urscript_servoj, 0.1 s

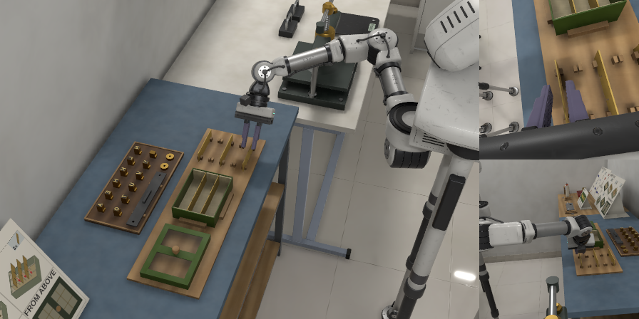R joints 70 105 -96 107 -42 63 -71, 693 0 71, -4 61 -79, 100 8 0, 21. Torso joints 555. Camera 212 1261 1314, 27 -67 -70, -93 -38 0
servoj([1.2158, 1.8280, -1.6781, 1.8717, -0.7333, 1.1030, -1.2325])
rq_move(207)
set_torso([0.555])

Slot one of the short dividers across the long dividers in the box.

servoj([1.2139, 1.8222, -1.6865, 1.8729, -0.7407, 1.0966, -1.2339])
